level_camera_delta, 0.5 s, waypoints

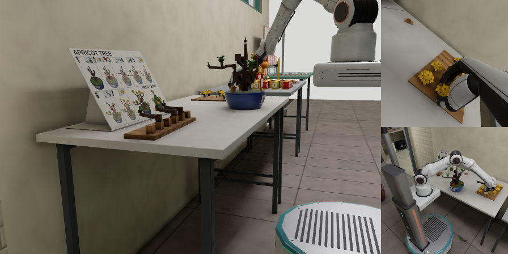R 286 165 1853, -5 100 -6, -97 -3 25, 43, tips 21 33 177, 34 96 178, 8 99 178, -14 61 80, -31 60 72. Base. Camera 945, 0 19 98, 100 2 0

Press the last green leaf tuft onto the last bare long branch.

R500500500500500500510t500493500i500508500m500507500r500499502l501499501 B500499500
